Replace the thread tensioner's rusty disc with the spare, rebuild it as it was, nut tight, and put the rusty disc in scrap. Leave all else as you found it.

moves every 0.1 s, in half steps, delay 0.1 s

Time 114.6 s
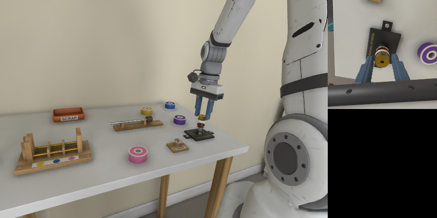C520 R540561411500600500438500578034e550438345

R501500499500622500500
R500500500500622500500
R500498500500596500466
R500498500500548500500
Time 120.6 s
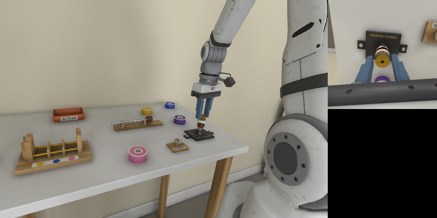C520 R540561411500600500416500446034e550438344

R503500500499624501500
R501500499499624501500
R500498500500622500500
R499500501500622500500
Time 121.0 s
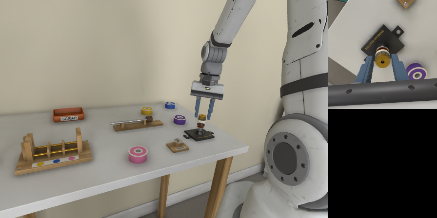C520 R540561411500600500406500533034e550438345

R500500500500622500500
R500500500500622500500
R500500500500622500500
R500500500500622500500
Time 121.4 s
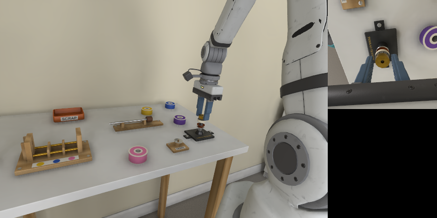C520 R540561411500600500467500594034e550438344

R500500500500596500466
R500500500500548500500
hold
hold
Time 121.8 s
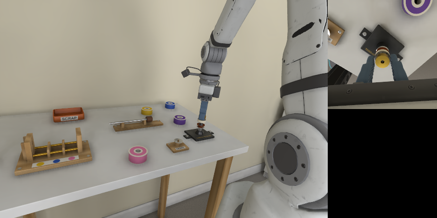C520 R540561411500600500532500595027e550438345

hold
hold
R500500500500474500500
R500500500500426500500
R500500500500390500500
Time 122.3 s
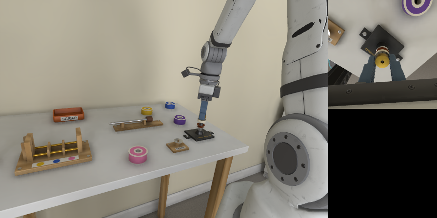C520 R540561411500600500525500597026e550438345

R500500500500378500500
R500498500500378500500
R500498500500378500500
R500498500500378500500
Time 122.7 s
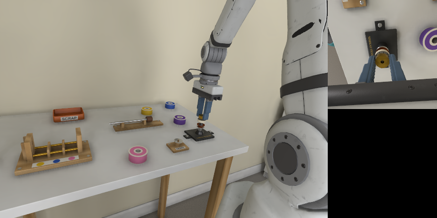C520 R540561411500600500444500583026e550438345

R500498500500378500500
R500498500500378500500
R500498500500378500500
R500498500500378500500
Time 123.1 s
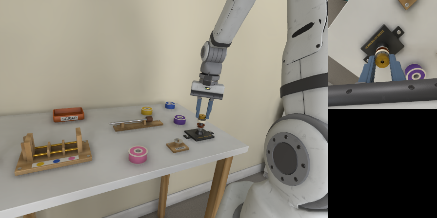C520 R540561411500600500400500508026e550438345

R500498500500376500500
R500498500500376500500
R500498500500378500500
R500498500500378500500
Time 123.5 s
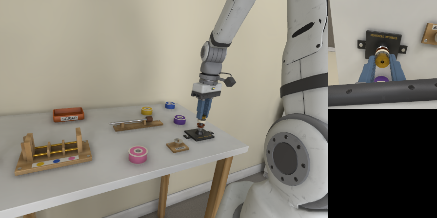C520 R540561411500600500432500427026e550438344

R500498500500378500500
R500498500500378500500
R500498500500378500500
R500498500499378501500
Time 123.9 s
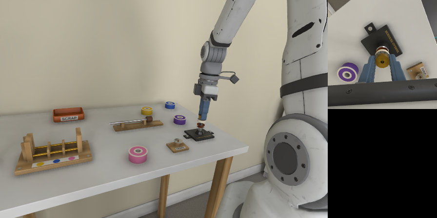C520 R540561411500600500514500401026e550438344

R500498500500378500500
R500498500500376500500
R500498500500376500500
R500498500500404500500
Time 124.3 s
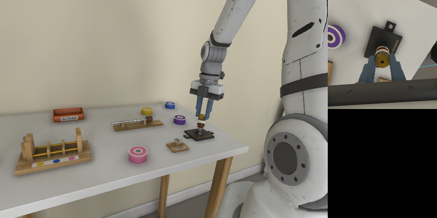C520 R540561411500600500587500450026e550438344

R500498500500452500500
hold
hold
hold
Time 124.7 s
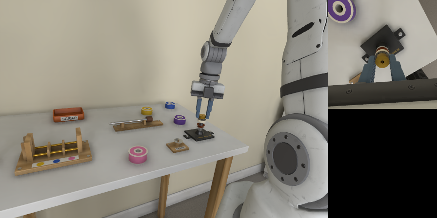C520 R540561411500600500600500491026e550438344

hold
hold
hold
R500496500
hold
hold
R500496500500500500510
R500496500500500500508
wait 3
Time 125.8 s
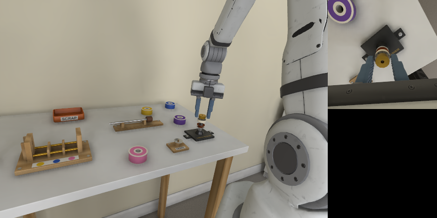C520 R540560411500600500600500491034e550438344

hold
R500500497500528500500
R500500497500574500500
R500500500500608500500
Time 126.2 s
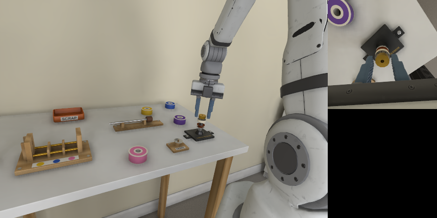C520 R540561411500600500599500484034e550438344

R500500500500620500500
R500500500500624500500
R500500500500624500500
R500500500500622500500
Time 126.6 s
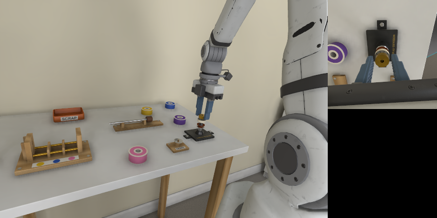C520 R540561411500600500554500416034e550438344

R500500500500622500500
R500500500500622500500
R500500500500622500500
R500500500500622500500
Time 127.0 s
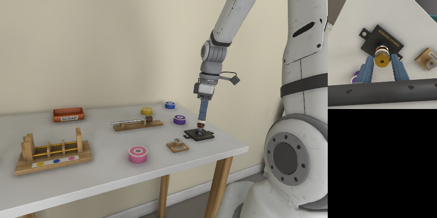C520 R540561411500600500457500410034e550438344

R500500500500622500500
R500500500499622501500
R500500500499622501500
R500500500500622500500
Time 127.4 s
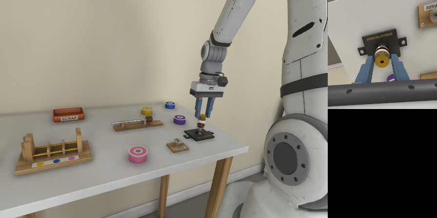C520 R540561411500600500406500466034e550438344

R500498500500622500500
R500498500500624500500
R500500500500624500500
R500500500500622500500
